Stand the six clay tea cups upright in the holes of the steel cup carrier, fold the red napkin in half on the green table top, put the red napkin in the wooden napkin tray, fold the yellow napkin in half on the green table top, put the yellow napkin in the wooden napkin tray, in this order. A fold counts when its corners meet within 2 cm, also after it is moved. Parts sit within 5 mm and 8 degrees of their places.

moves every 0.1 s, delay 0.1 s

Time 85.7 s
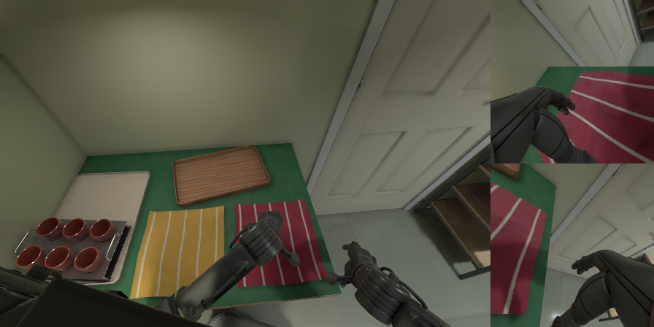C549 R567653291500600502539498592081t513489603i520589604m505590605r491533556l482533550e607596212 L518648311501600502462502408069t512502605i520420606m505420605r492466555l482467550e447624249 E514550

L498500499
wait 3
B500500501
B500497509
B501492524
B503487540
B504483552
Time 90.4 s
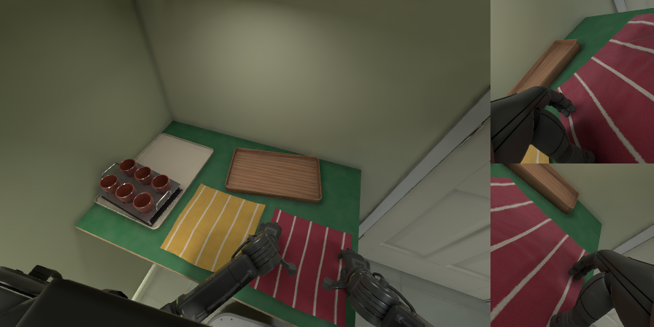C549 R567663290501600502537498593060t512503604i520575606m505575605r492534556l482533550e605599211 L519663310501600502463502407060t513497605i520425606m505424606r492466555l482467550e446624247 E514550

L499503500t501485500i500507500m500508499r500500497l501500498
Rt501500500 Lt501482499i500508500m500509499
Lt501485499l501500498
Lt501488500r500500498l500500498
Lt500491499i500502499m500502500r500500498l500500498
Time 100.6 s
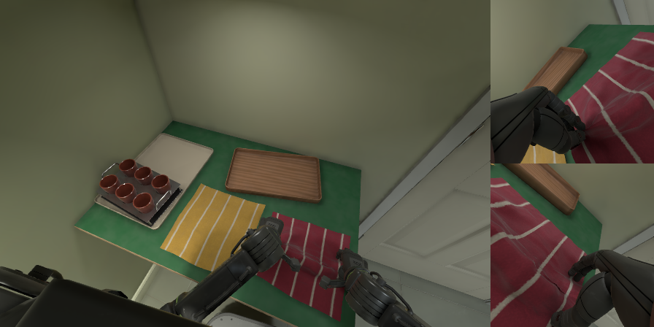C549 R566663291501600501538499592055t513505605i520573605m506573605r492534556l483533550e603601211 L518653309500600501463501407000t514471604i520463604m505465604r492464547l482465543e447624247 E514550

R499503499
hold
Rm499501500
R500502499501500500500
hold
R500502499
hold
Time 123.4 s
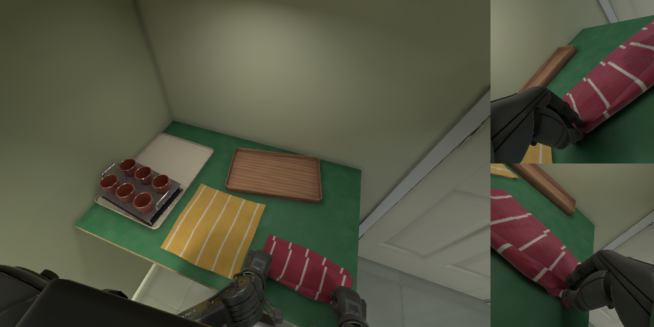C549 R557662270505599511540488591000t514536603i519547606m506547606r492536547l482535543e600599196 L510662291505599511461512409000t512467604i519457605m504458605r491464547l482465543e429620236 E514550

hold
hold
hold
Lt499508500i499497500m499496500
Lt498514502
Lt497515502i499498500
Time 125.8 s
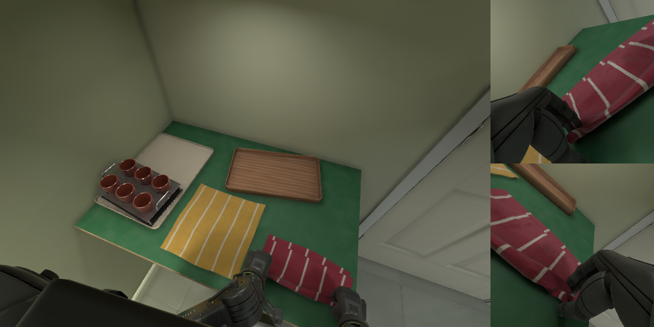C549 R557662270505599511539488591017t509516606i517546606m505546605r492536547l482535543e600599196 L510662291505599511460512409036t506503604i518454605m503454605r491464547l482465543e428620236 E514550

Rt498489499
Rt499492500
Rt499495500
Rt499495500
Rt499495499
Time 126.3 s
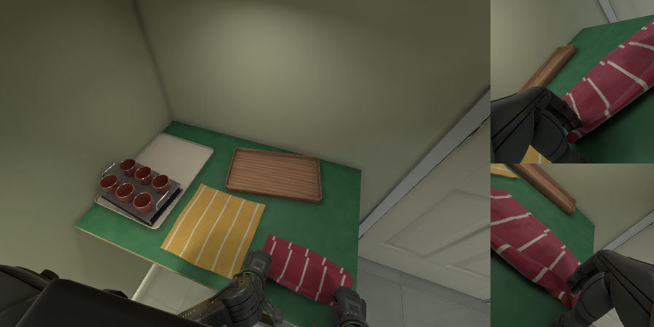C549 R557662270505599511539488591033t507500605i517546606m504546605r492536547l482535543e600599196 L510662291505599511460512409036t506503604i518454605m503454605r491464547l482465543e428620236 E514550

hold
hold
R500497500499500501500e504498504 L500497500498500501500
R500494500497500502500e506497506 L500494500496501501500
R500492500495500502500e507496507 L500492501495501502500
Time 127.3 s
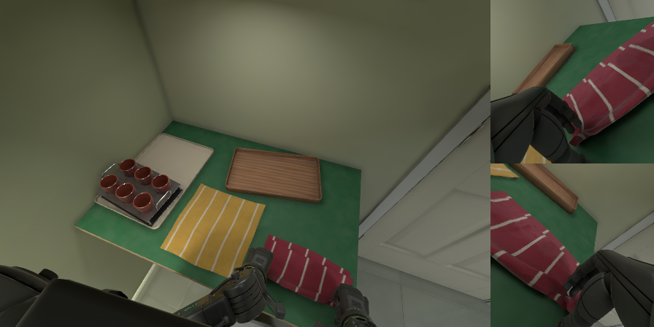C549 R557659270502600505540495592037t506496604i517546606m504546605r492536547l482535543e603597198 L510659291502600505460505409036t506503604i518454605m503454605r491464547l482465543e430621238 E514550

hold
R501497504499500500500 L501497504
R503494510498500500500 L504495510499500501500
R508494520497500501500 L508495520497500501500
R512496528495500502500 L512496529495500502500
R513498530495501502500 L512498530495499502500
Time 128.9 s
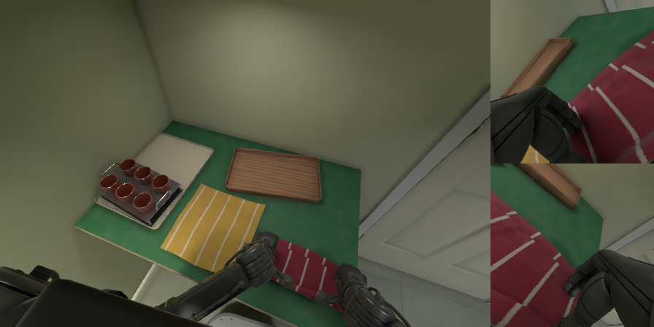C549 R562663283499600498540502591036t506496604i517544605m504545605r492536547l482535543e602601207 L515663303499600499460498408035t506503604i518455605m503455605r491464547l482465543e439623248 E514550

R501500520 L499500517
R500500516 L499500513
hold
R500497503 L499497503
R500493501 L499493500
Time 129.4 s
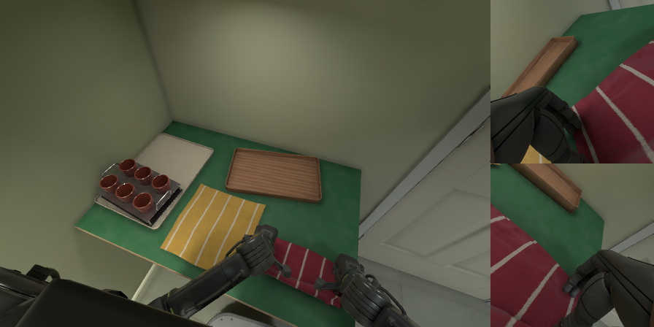C549 R563663288499600498540502591035t506496604i517543605m504545605r492536547l482535543e601603210 L515663308499600498460498408035t506503604i518456605m503456605r491464547l482465543e440623250 E514550

R499487500e506495503 L499487500e499500504
R499482499 L499483499e499500504
R498485494 L498485495
R496490489501500500500 L497491490501500500500
R494495480502500499500 L495495481502500499500
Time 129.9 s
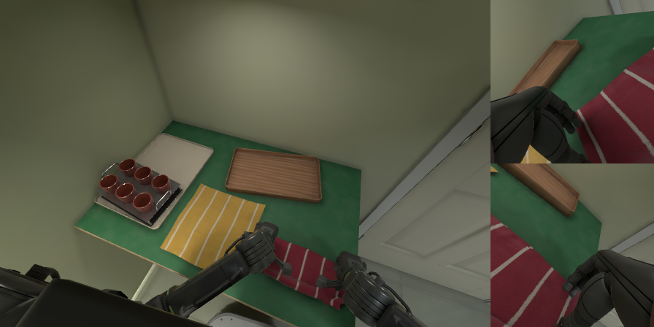C549 R562658288499600498540502591037t506496604i517546605m504545605r492536547l482535543e603601210 L515658307499600498460498408036t506503604i518454605m503454605r491464547l482465543e439623251 E514550

R492498473503500499500 L492498474503500499500
R490499468504500498500 L491499469504500498500
R490499467504499498500 L491499468504500498500
R491499472504499499500 L492500472
R493499478503500499500 L494499478502500499500
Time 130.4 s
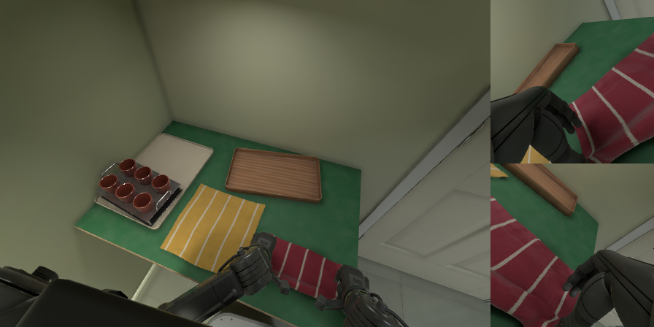C549 R560657278501600503540497592037t506496604i517546605m504545605r492536547l482535543e603598202 L512657298501600503460503408036t506503604i518454605m503454605r491464547l482465543e434622242 E514550

L496500487502500499500
R497500493
hold
hold
hold
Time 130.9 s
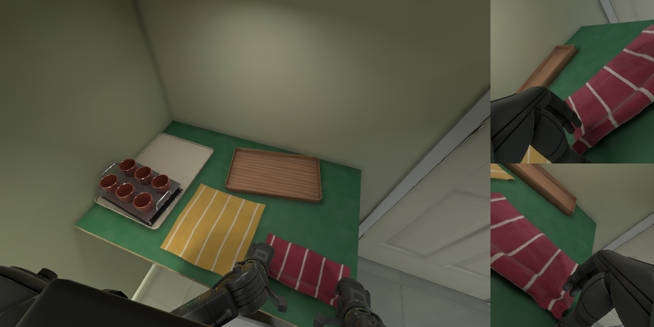C549 R558657273502600505540495591037t506496604i517546605m504545605r492536547l482535543e603598200 L511657293502600505460505408036t506503604i518454605m503454605r491464547l482465543e432622239 E514550

R498505498498499501500 L500505500498500501500
R497510497497499501500 L500510499496500502500
R497515496496499501500 L500514500
R498515497 L500515500497499501500
R499511498 L500512500
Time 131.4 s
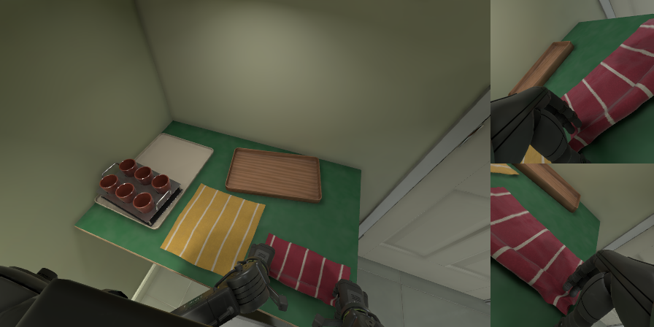C549 R557661272501600502539498592037t506496604i517546605m504545605r492536547l482535543e602599200 L511661293500600502460502408036t506503604i518454605m503454605r491464547l482465543e433622240 E514550

hold
hold
hold
R499500500 L499500499
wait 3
Lt503484500
Lt504471500
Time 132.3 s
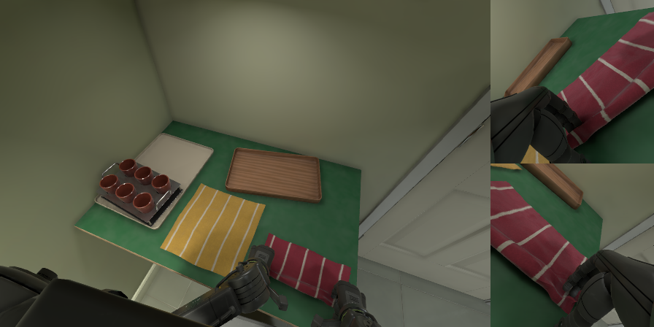C549 R557663272501600501539499592037t506496604i517546605m504546605r492536547l482535543e602599200 L512663293500600501461501408036t506503604i518454605m503454605r491464547l482465543e433622239 E514550

Lt504469500
Lt504472496
Lt505474494
Lt504479493
hold
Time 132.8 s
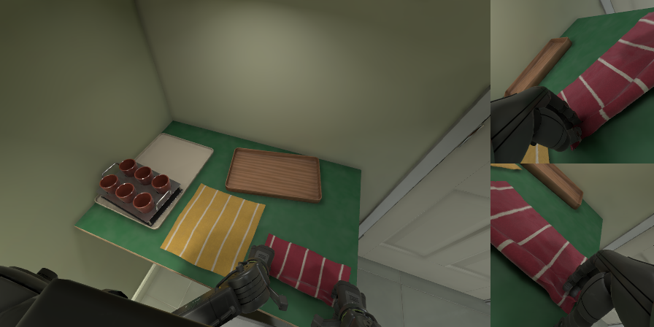C549 R557663272501600501539499592037t506496604i517546605m504546605r492536547l482535543e602599200 L512663293500600501461501408000t513463602i518453605m503454605r491464547l482465543e433622239 E514550

hold
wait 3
Rt501507500
Rt504519500
Rt505531500
Rt505531498
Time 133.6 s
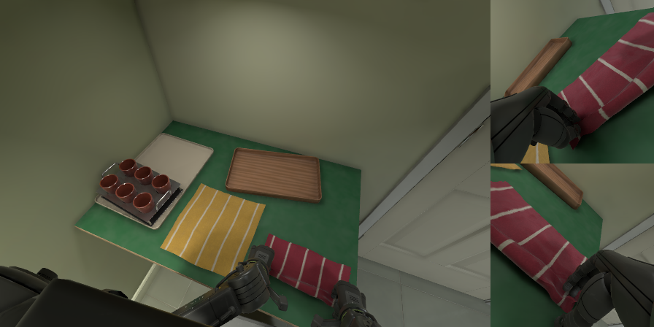C549 R558663272501600501539499592025t508508605i517546606m504546605r492536547l482535543e602599200 L512663293500600501461501408000t513461602i518451606m503453606r491464547l482465543e433622239 E514550

Rt504527496
Rt505525493
hold
Lt502490496
hold
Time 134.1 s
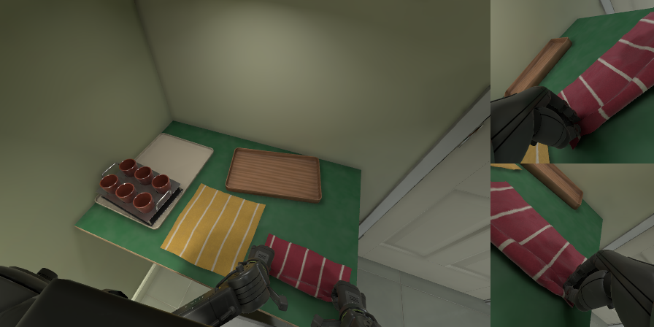C549 R558662272501600501539499592000t513542601i517548606m504546605r492536547l482535543e602599200 L512663293500600501461501408000t513461602i518451606m503453606r491464547l482465543e433622239 E514550

hold
Rt499494504i502493499m502496500r500498509l501497507 Lt500508503i502502500m503505500r500502509l500502507
Li502502499
Ri502492499m501495500 Lm502505499
Rt499501501i500492498m500494500 Lm500506499r500500502
Rt499503500 Lt500496499i500503500m500502499
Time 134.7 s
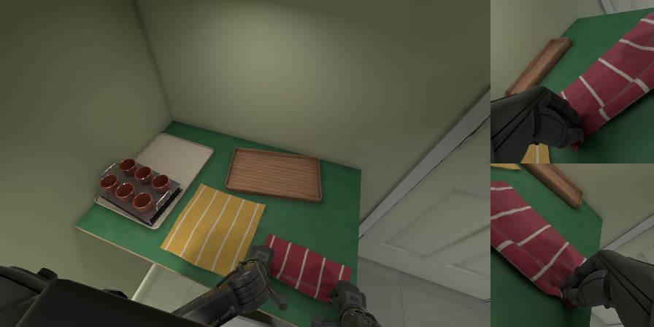C549 R558662272501600501539499592000t513537605i521543606m505543606r492534556l482532550e602599200 L512663293500600501461501408000t513468605i520453605m506458605r492466556l482467550e433622239 E514550

R499500499i499497499m500498499 L499500499t501489496i499506498m499505497r500500498l501500499
R499497499t500508497i497493498m499495497r500500499 L499496499t501482493i498509497m499507495l501500498
R499491499t501515494i496490496m499492495r500500497l500500498 L499490500t501482492i498508497m499509495r500500497
R499482500t502519492i495488495m499490494l501500498 L500482501l501500498e499500504
R500476500 L500476501501500499500t501483493r500500498l501500498
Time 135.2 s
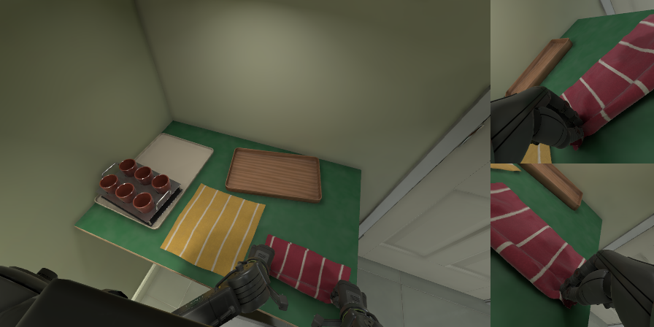C549 R557661272501600501539499592000t513538605i520540605m505540606r492534554l482532549e602599200 L512661293500600501461501408000t514466604i519456605m507458605r492466553l482467548e433622239 E514550

R499476500r500500498l501500498e509492504 L500476501r500500498
R499480500i501488495r500500498l500500498e508493504 L499480500r500500498l500500498
R499487500r500500498l500500498e505496503 L499487500t501482493r500500498l500500498
Rt503506498i504497499m502499499r500500498l500501499 Lr500500498
Rr500501499l500501500 Lr500500498l500499498
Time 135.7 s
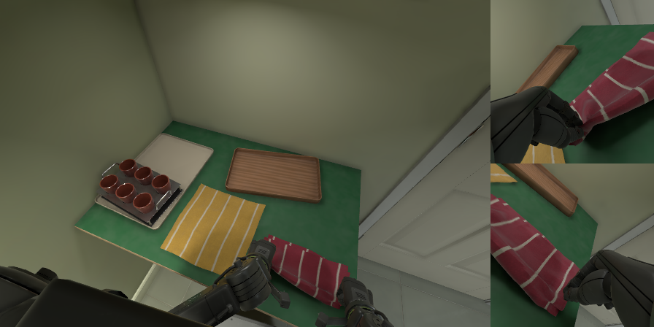C549 R558653272501600501539499592000t511537605i516542605m503540605r492534551l483533546e605596201 L512653293501600502461502408000t514466604i519456605m507458605r492466550l482467545e434622240 E514550

Rt502505498m502499499 Lr500499498
Rt501501499i501498499m500500499r499501501
Rt500500499i501499500r499500502l500500502 Lr500499499l500499499
Rt500501499m499500500r500500503 Lr500499499
Rt500503498i500497499r500500502
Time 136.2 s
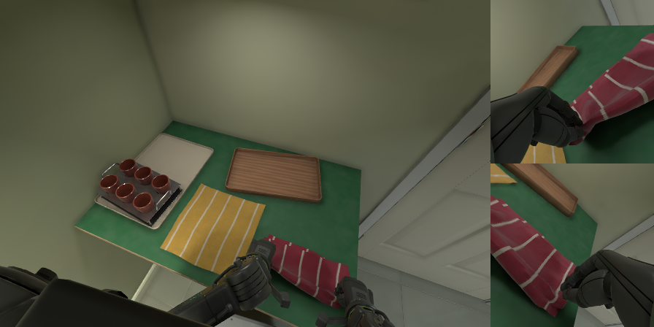C549 R558653272501600501539499592000t513537604i521543606m505542605r491534552l482533547e605596201 L512653293501600502461502408000t514466604i519456605m507458605r492465548l482466543e434622240 E514550

Ri499497499m500499500r501500500
Rr500500499l500500499 Lr499499499
Rt500496500i500504501m499503500
Rt500491501i500504501m499504500
Rt499485502i500504501m499504500
Rt498485502i499504501
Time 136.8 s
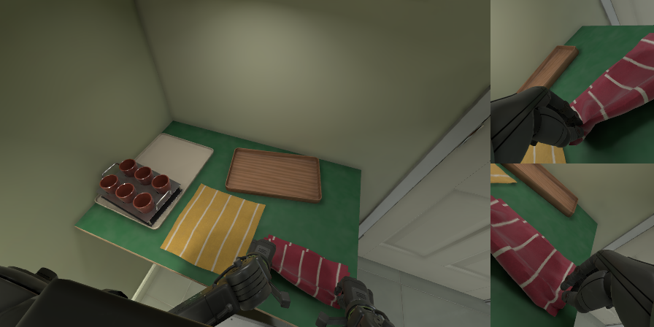C549 R558653272501600501539499592003t513530604i521546607m504545605r492534552l482533547e605596201 L512653293501600502461502408000t514466604i519456605m507458605r491464547l482465543e434622240 E514550

Rt498485502i499504501
Rt497485501i499504501
Rt497485500i499503501
Rt498486499i499503501
Rt498488498i499504500
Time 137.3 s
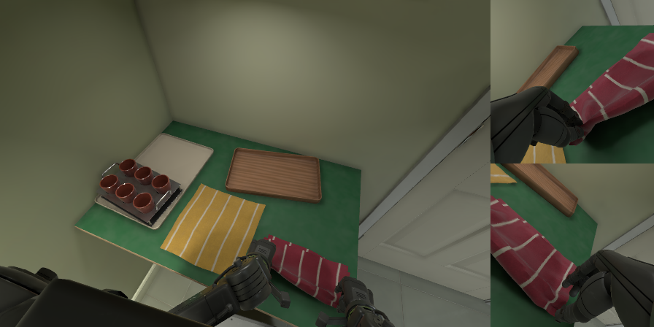C549 R558653272501600501539499592027t509509606i519551608m503546605r492534552l482533547e605596201 L512653293501600502461502408000t514466604i519456605m507458605r491464547l482465543e434622240 E514550

hold
Rt499496499i499499500
Rt500499500i499494499
Rt500501500i499494499
Ri500499500
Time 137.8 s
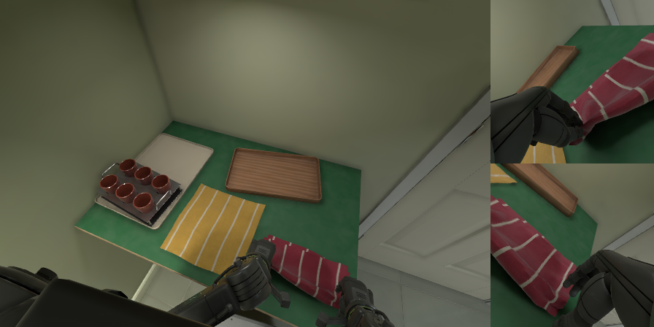C549 R558653272501600501539499592035t508500604i518549607m503546605r492534552l482533547e605596201 L512653293501600502461502408000t514466604i519456605m507458605r491464547l482465543e434622240 E514550

Ri500501500
R499500500i500499500
R498504501i500500499
R497510503500501500500i500499499
R496517506500502500500i500503500
R495523508i501506501
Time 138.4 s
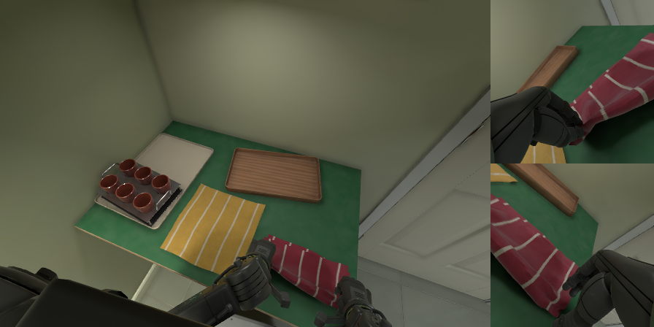C549 R557655273501600501540499592033t508501604i518546607m503546605r492534552l482533547e604597201 L512653293501600502461502408000t514466604i519456605m507458605r491464547l482465543e434622240 E514550

R495523507501502500500
R497519504
R498512502
R499506500i500504501
hold
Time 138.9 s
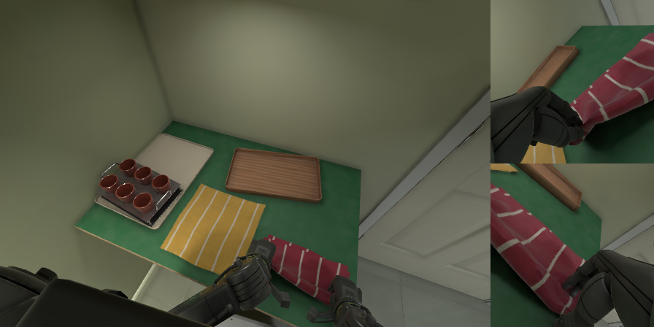C549 R556662275501600502542498591034t508501604i518550607m503546605r492534552l482533547e600602201 L512653293501600502461502408000t514466604i519456605m507458605r491464547l482465543e434622240 E514550

hold
Ri500502500
Ri500501500
Rt502507500i500502500
Rt503520500i500504501
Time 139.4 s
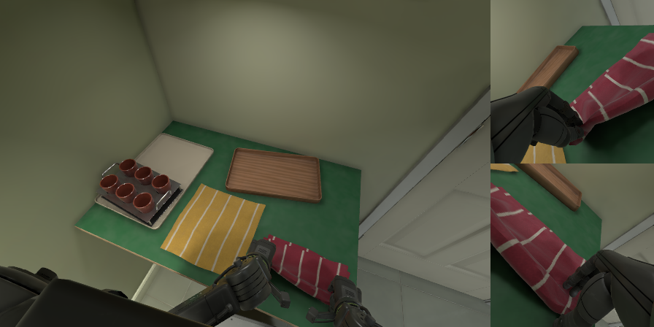C549 R556663275500600502542498591033t508502604i518549607m503546605r492534552l482533547e600602201 L512653293501600502461502408000t514466604i519456605m507458605r491464547l482465543e434622240 E514550

Rt503525501
Rt504529497
Rt505527494i500502500
Rt504524492
Ri500502500
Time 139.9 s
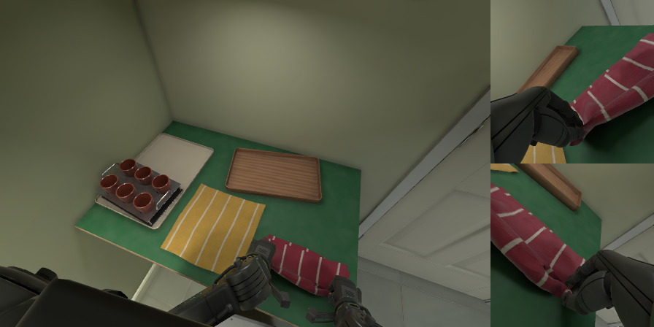C549 R556663275500600502542498591001t514536602i518550608m503547606r492534552l482533547e600602202 L512653294501600502461502408000t514466604i519456605m507458605r491464547l482465543e434622241 E514550

Ri501503500
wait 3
Rt499497501i501487496m502497498r500500503l500500503
Rt500503499i500484495m502494497r500500501l500500501
R499501500t500510496i498482494m501491495r500500498l500500499
Rt501515494m500491496r500500498
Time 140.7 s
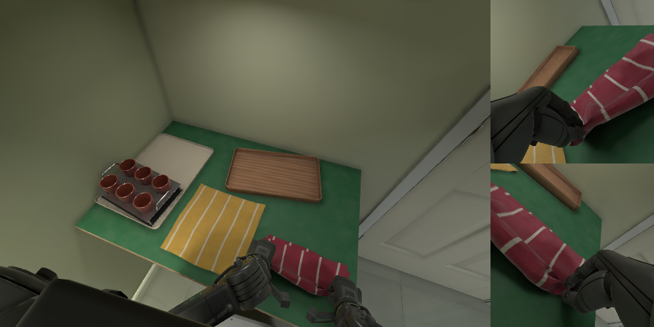C549 R556663275501600502542498591001t513532604i520543606m505547605r492534554l482533548e599602201 L512653293501600502461502408000t514466604i519456605m507458605r491464547l482465543e434622240 E514550

Rr500500498l501501498
Rr500500498l501501498
R499496500t502517494
R499490500r500500498l500500498
R500482500499500500500m499492496r500500498
R500477500t502517493i497488495l500500498
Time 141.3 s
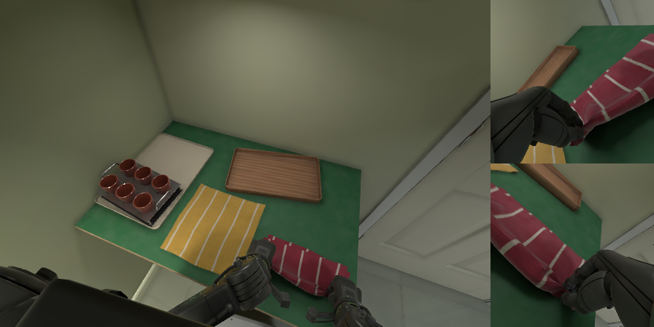C549 R556661275500600502541498591000t513532604i520543606m506546605r492534550l482534545e600601201 L512653293501600502461502408000t514466604i519456605m507458605r491464547l482465543e434622240 E514550

R500477500r500501498l500501499
R500480500t502518493m499491495l500501499
R499487499i494491496
Rr499501499
R499497500
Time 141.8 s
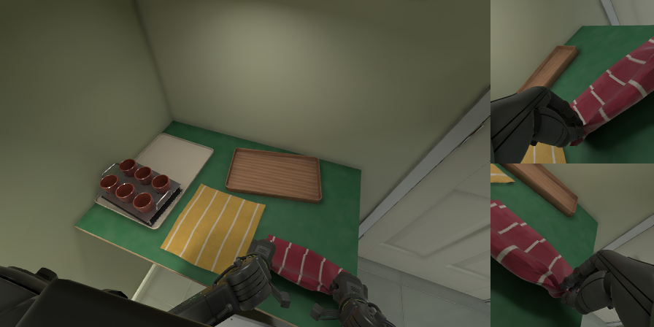C549 R556654275500600501542499591000t512532604i522542606m506546605r492535547l482535543e601600202 L512653293501600502461502408000t514466604i519456605m507458605r491464547l482465543e434622240 E514550

hold
Ri497488495r500501500
hold
R499499500 L500499500
R501495504502500499500 L501495503502500499500
R503488509504500498500 L503488508504500498500
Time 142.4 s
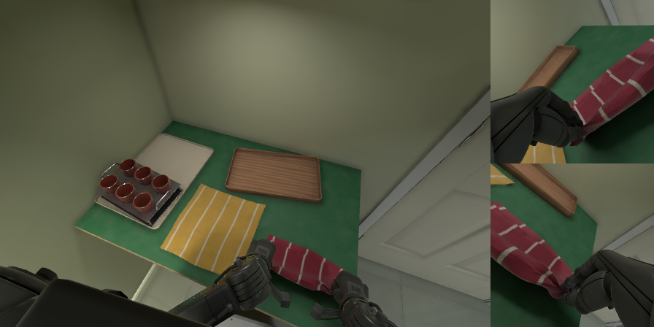C549 R556653275500600501542499591000t511532604i521542606m506546605r491536547l482535543e602600202 L512653294501600502461502408000t514466604i519456605m507458605r491464547l482465543e434622240 E514550

R506478517508499497500e496503496 L507478517508500497500
R509469524511499495500e490507492 L510469525511500496500
R511460532515498494500e483512489 L512461533515499494500
R513455539517498492500e477517492 L512455539517499493500
R509454547518497492500e470524500 L507455544517498493500
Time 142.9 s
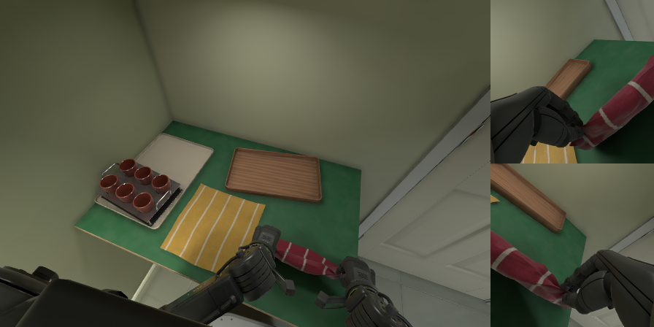C549 R560641286506598516539482590000t511532604i521542606m506546605r491536547l482535543e597603200 L516641304507598517462519409000t514466604i519456605m507458605r491464547l482465543e437623246 E514550

R502458552517496492500e472526516 L500458548516497494500
R492466557515494494500 L488466550514495495500i499508497
R482474561512493496500 L479474551512493496500
R474481563510492497500 L471481551510492497500
R469485563508491498500 L466486550508491497500m497510495
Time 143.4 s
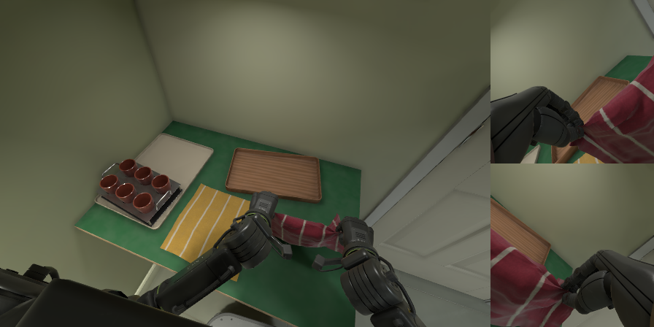C549 R558628309512593535530463588000t511532604i521542606m506546605r491536547l482535543e587613212 L512628325511593535470537412000t514466604i520457605m507458605r491464547l482465543e437623255 E514550

R466487563507491498500 L463488549507491498500
R466489563507491498500 L462489548506491498500t500481492e483494521
R468490564507491498500 L465490550506492498500e485493524
R473491566507492499500 L470491553507493498500e490493526
R481493568507493499500 L480493558507494499500e499492530
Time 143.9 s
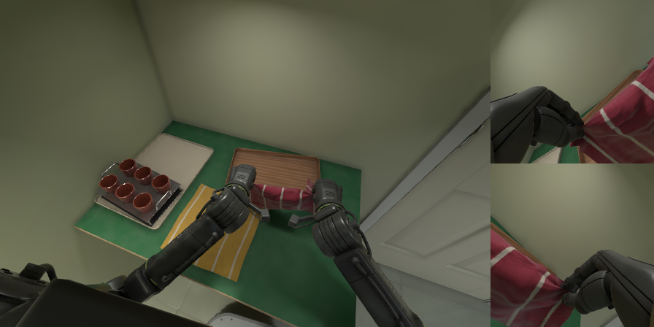C549 R546623335510589545519454587000t511532604i521542606m506546605r491536547l482535543e578617235 L499623345510589544481545413000t514466605i520457605m507458605r491464547l482465543e432620264 E514550

R490495569507495499500 L489495562507496499500e507491534
R499497570507497499500 L499497566507497499500e514490538
R506498570507498499500 L506498568508499498500
R510499570508499499500e491479549 L510499569508499498500
R512499570508500499500e490475550 L512499569508500499500
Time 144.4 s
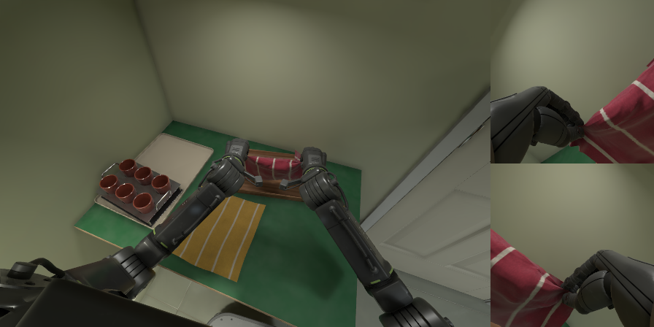C549 R545622364510584553514446583000t511532604i521542606m506546605r491536547l482535543e572612255 L498622372509584553485554417000t514466605i520457605m507459605r491464547l482465543e437616278 E514550

R512500569508500499500e486472550 L513499569507500499500
R512501569507500499500 L513501568507501499500e528475545
R512508567506500499500 L513507566506500499500e529470545
R511515560 L511515560
R506527537 L507526537
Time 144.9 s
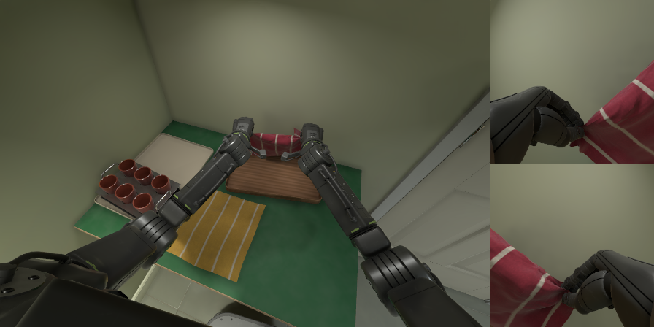C549 R550624391511579560514439578000t511532604i521542606m506546605r491536547l482535543e563600274 L502624399510580560487561422000t514466605i520457605m507459605r491464547l482465543e448607295 E514550

R502535511499499501500 L503534511499501500500
R497537484495499501500e498505497 L499537485495501501500
R495535468491500502500e512514484 L497534468491501502500
R495532460487500502500 L495532460488500502500
R493533458485500503500 L494532459485500502500
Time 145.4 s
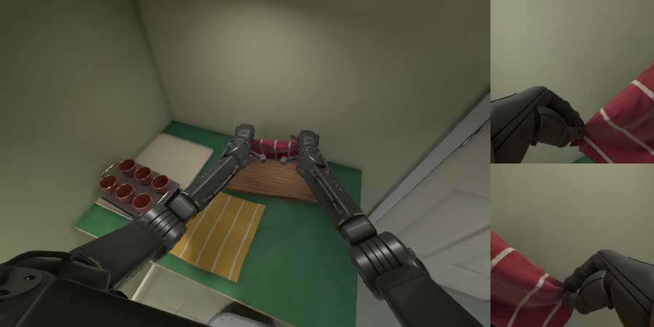C549 R550638389510583554515445582000t511532604i521542606m506546605r491536547l482535543e562601274 L502638396509584554485555418000t514466605i520457605m507459605r491464547l482465543e449608293 E514550

R493534460483500503500 L493533461483500503500
R493534462482500503500 L494533463482500503500
R493533465481499503500 L494533465482500503500
R494532466481499503500 L495532466482500503500
R494529466482500503500 L495530466483501503500
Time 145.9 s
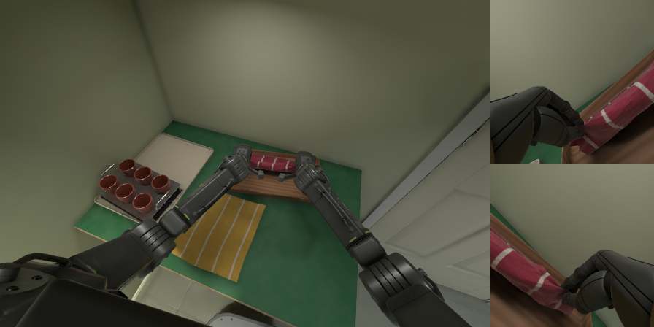C549 R547652373506594533516466593000t511532604i521542606m506546605r491536547l482535543e566606267 L499652381506594533484534407000t514466605i520457605m507459605r491464547l482465543e444612287 E514550

R494527466484500503500 L495526466484501503500
R495520470487500503500 L495520469487500503500
R496515475490500502500 L495514475490500502500
R497508483 L497508483
hold
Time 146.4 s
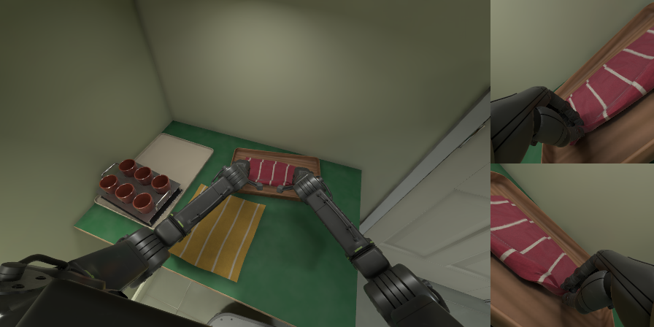C549 R545660362503599517517483597000t511532604i521542606m506546605r491536547l482535543e568608263 L497660370503599517483517403000t514466605i520456605m507458606r491464547l482465543e441614284 E514550

hold
L500500499499500500500
L500500499
hold
hold
R500499499
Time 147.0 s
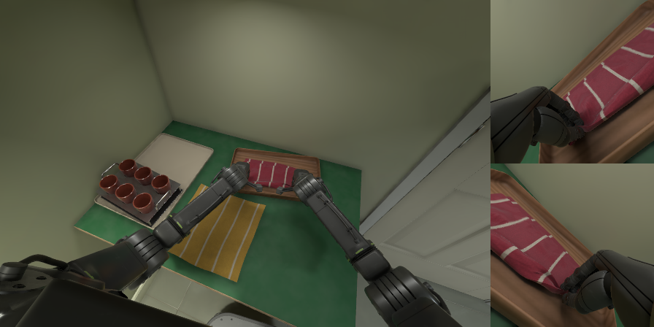C549 R544660361503599516517484597000t511532604i521542606m506546605r491536547l482535543e568609262 L497660369503599515483515403000t514466605i520456605m507458606r491464547l482465543e441614284 E514550

hold
hold
hold
R500499499
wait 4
Rt503514495i497492497m499494497r500500501 Lt500485494i498505498m498506496r500500501l500500501
Rt502501498i500505500m499504499r500498502l500500502 Lt499499498i499494500m499495499r500500503l501501503
Rt502488500i500517500m499514500r500499504l501498505 Lt498514500i500484501m500484500r500502506l501502506
Rt502484501m499517501r500499505l501498506 Lt498519500i500486500m500483500r500502507l500501504
Rt501484501i500518499m500514501r500499504 Lt498519501i500486500m499482500
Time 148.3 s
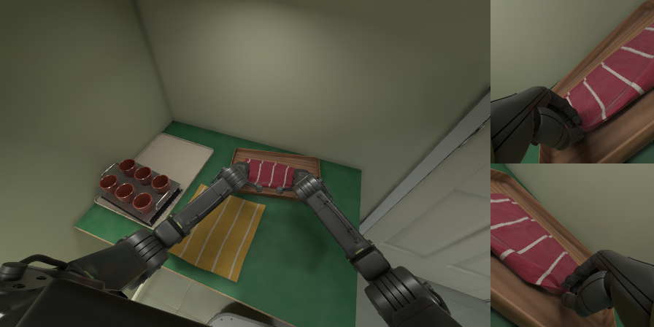C549 R544660361503599515517484597019t512524604i520553606m505557605r492535551l482533547e568609262 L497660369503599515483515403017t513475604i520444606m507446605r491466553l482467547e441614284 E514550

Ri499510499m500506500r500500502l500500503 Lt500510500m499491500l500500501
Rt500497500r500500502 Lt500503500l500500501
Rt500499500l500500501
Ll500500501
Rr500499501
Ll501500501
hold
R500498499 L500497499
R501495499 L500492499501500500500
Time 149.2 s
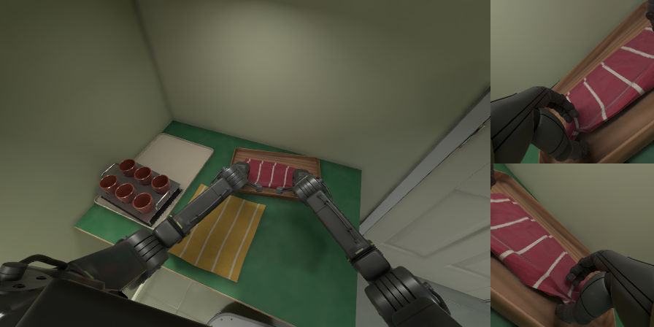C549 R544660361503599515517484597035t513515604i519563605m505563605r492534555l482533550e568609262 L497660369503599515483515403035t513484604i520437605m506437605r491466555l482467549e441614284 E514550

R501489499501500500500 L500486499502500500500
R501482499502499500500 L500479499503499500500
R500479498503499500500 L500477499
R500480498 L500479499502499500500
R500486499 L500485499
